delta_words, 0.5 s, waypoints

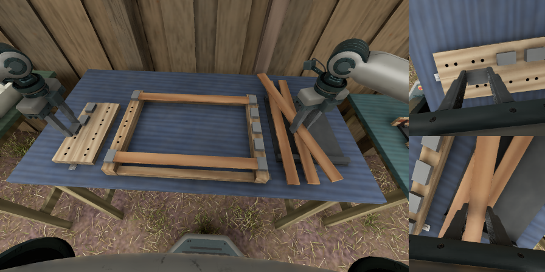R 333 495 396, -1 100 0, 97 1 25, 37. L -476 506 404, 0 100 0, 6 0 100, 44. Base. Head 3 54. Camera 576, 0 81 59, 100 0 0

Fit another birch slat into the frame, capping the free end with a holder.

R left 177 up 1 near 18 tipaway 1 ccw 41 tipleft 1 close 10 L right 35 near 10 tipaway 0 close 10 B500500500
